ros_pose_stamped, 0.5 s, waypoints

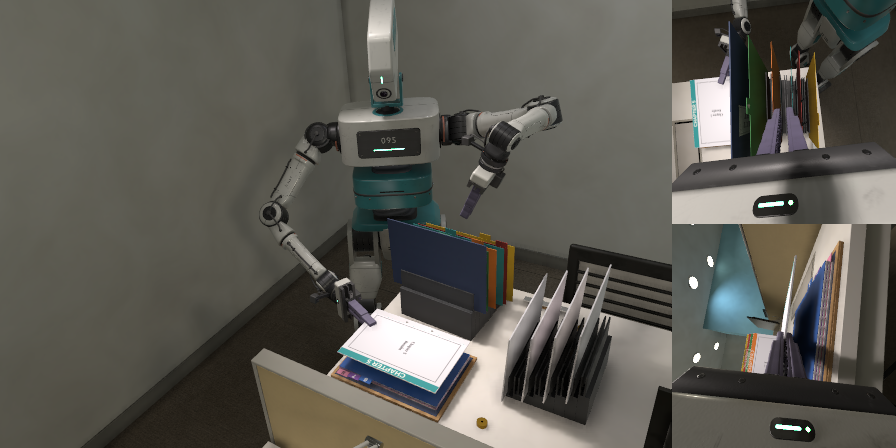R 593 -62 824, 81 59 -1, 0 -1 -100, 3. L 452 220 1105, -20 -33 -92, -89 45 3, 11. Base. Camera 1846 84 1891, -86 -14 -50, -11 99 -11
right_pose: {position: {x: 0.5935, y: -0.0617, z: 0.8239}, orientation: {x: -0.633, y: 0.320, z: -0.319, w: 0.628}}
right_gripper: {position: 0.0031}
left_pose: {position: {x: 0.4519, y: 0.2195, z: 1.1050}, orientation: {x: 0.516, y: -0.834, z: 0.089, w: 0.175}}
left_gripper: {position: 0.0109}
base: {forward: 0.0000, left: 0.0000, turn_left: 0.000}

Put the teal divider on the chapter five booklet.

right_pose: {position: {x: 0.5929, y: -0.0618, z: 0.8091}, orientation: {x: -0.631, y: 0.319, z: -0.320, w: 0.631}}
right_gripper: {position: 0.0000}
left_pose: {position: {x: 0.4345, y: 0.2299, z: 1.0662}, orientation: {x: 0.474, y: -0.856, z: 0.082, w: 0.192}}
base: {forward: 0.0001, left: -0.0001, turn_left: 0.000}
